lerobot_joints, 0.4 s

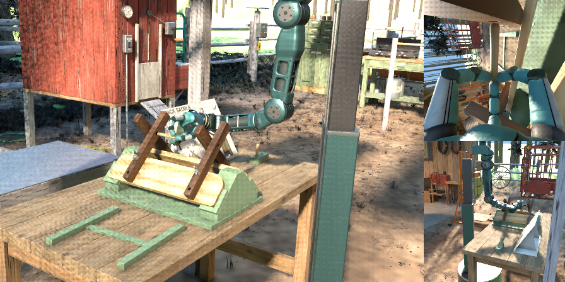R joints 22 -2 80 111 -72 100, 466 95 205, 41 84 -34, -57 -6 -82, 8, tips 0 -14 136, 12 7 136, -8 5 135. Torso joints 799. Base. Camera 88 1793 641, 14 -96 -25, -99 -15 4
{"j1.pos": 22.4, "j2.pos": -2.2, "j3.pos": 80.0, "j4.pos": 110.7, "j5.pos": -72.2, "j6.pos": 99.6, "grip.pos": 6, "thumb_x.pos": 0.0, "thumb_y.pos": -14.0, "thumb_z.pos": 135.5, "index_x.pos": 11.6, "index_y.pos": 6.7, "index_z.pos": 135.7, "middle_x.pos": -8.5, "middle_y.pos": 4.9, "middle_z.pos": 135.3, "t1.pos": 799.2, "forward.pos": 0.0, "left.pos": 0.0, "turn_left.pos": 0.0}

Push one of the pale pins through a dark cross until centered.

{"j1.pos": 22.6, "j2.pos": -1.4, "j3.pos": 79.1, "j4.pos": 110.7, "j5.pos": -72.4, "j6.pos": 99.5, "grip.pos": 0, "thumb_x.pos": 0.0, "thumb_y.pos": -10.8, "thumb_z.pos": 133.5, "index_x.pos": 6.6, "index_y.pos": 5.7, "index_z.pos": 132.9, "middle_x.pos": -8.3, "middle_y.pos": 3.8, "middle_z.pos": 135.0, "t1.pos": 799.2, "forward.pos": -0.3, "left.pos": 0.0, "turn_left.pos": 0.0}
